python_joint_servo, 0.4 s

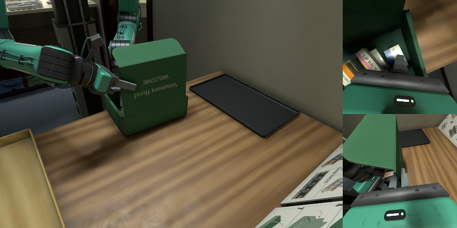R joints 16 12 -20 89 72 -77 -75, 554 -36 945, 4 86 -51, 100 0 8, 8. L joints 0 -6 -30 92 -5 -72 -2, 476 -31 802, 33 -20 -92, -53 -85 0, 0. Torso joints 822. Base. Camera 1086 -279 1279, -64 48 -61, 58 81 4
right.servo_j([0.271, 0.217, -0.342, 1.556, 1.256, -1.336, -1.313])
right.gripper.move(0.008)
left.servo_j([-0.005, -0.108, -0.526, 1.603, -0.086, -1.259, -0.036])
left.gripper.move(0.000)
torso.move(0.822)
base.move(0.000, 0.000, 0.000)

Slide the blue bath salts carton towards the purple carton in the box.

right.servo_j([0.271, 0.217, -0.340, 1.556, 1.260, -1.338, -1.312])
right.gripper.move(0.000)
left.servo_j([0.002, -0.055, -0.519, 1.624, -0.004, -1.262, -0.116])
